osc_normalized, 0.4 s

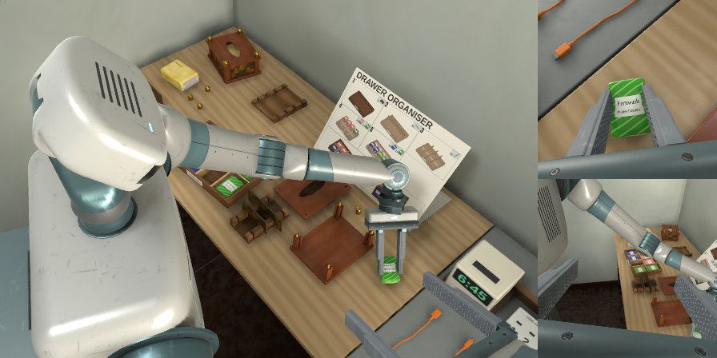R 388 -154 580, -22 91 -34, 97 19 -14, 128. L 638 124 44, -15 -59 -79, -97 26 0, 39. Base. Camera 134 -376 1205, 20 60 -78, 95 -31 0

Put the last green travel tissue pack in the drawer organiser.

[-0.001, 0.003, 0.001, 0.000, 0.000, 0.000, -1.00, -0.261, 0.052, 0.394, 0.022, 0.032, 0.399, 0.39, 0.000, 0.000, 0.000]
